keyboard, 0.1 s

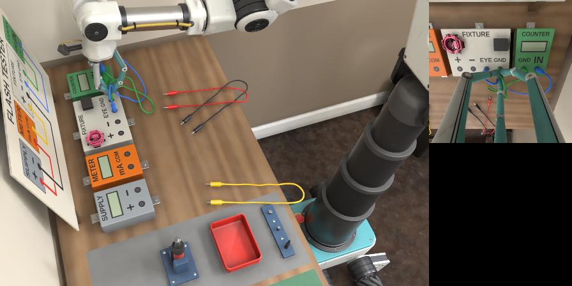R -250 892 753, -1 100 -1, 18 1 98, 1, tips 0 -6 200, 6 2 201, -7 4 200. Base. Camera 981, 4 84 55, 100 -5 0

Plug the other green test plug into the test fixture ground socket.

> d1 f4 w1 x1 thumb 0 6 -2 index -7 -4 -4 middle 7 -3 -3
